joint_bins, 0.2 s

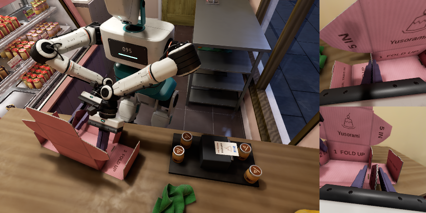R joints 102 8 -143 135 -164 109 150, 467 -131 51, 95 -9 -29, -9 -100 0, 42. L joints 121 17 -128 109 -112 58 101, 558 89 76, 62 4 -79, 3 -100 -4, 2. Torso joints 286. Base. Camera 811 452 767, -63 -27 -73, -40 91 1

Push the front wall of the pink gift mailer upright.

136 125 119 123 130 113 135 75 128 128 128 128 128 128 128 1 128 128 128 128
